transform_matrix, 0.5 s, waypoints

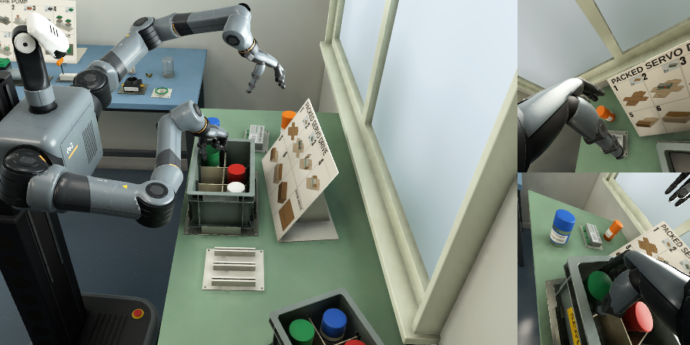R 444 255 986, 0 1 -100, 68 74 1, 32, tips 16 13 124, 26 79 125, 6 45 63, -14 43 57. L 603 390 1174, 0 1 -100, -87 -50 0, 96, tips 17 13 122, 29 -106 123, 6 -107 125, -18 -107 121. Base. Camera 649 -1011 1894, -3 79 -61, 100 7 4
right matrix: -0.737 0.676 -0.003 0.444 0.676 0.737 0.012 0.255 0.010 0.007 -1.000 0.986; gripper: 0.032; thumb: 0.016 0.013 0.124; index: 0.026 0.079 0.125; middle: 0.006 0.045 0.063; ring: -0.014 0.043 0.057
left matrix: 0.499 -0.867 -0.004 0.603 -0.867 -0.499 0.008 0.390 -0.008 -0.001 -1.000 1.174; gripper: 0.096; thumb: 0.017 0.013 0.122; index: 0.029 -0.106 0.123; middle: 0.006 -0.107 0.125; ring: -0.018 -0.107 0.121
base: 0.000 0.000 0.000

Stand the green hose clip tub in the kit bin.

right matrix: -0.737 0.676 -0.002 0.444 0.676 0.737 0.013 0.255 0.010 0.008 -1.000 0.980; gripper: 0.017; thumb: 0.021 0.040 0.119; index: 0.024 0.053 0.119; middle: 0.006 0.045 0.064; ring: -0.013 0.042 0.057
left matrix: 0.499 -0.867 -0.004 0.603 -0.867 -0.499 0.008 0.390 -0.009 -0.001 -1.000 1.174
